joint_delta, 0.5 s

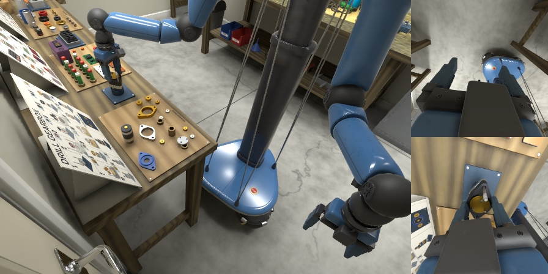R joints 48 15 84 0 -99 30, 383 -551 904, 0 0 -100, -98 -21 0, 51. L joints 25 14 90 0 -104 -25, 477 404 924, 0 0 -100, 0 -100 0, 94. Torso joints 788. Base. Camera 832 242 1484, -56 -36 -75, -61 79 7

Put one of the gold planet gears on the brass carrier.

R497499579500423493500 B500500500
